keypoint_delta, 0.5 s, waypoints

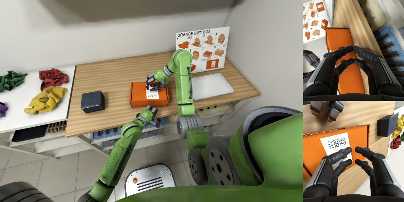R -8 552 476, -59 81 4, -81 -59 5, 6, tips 18 -11 147, 18 11 147, -18 11 147, -18 -11 147. L 12 649 368, 40 53 75, -24 85 -47, 0, tips 19 5 146, 18 -7 146, -18 -5 146, -18 7 146. Base. Head -14 56. Camera 1566, 0 83 56, 100 0 0

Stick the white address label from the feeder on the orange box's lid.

R503511502495498495503504493t500500500i500500500m500500500r500500500 L493493482496504500501482510t500514501i500487501m500487501r500513501 B500500500
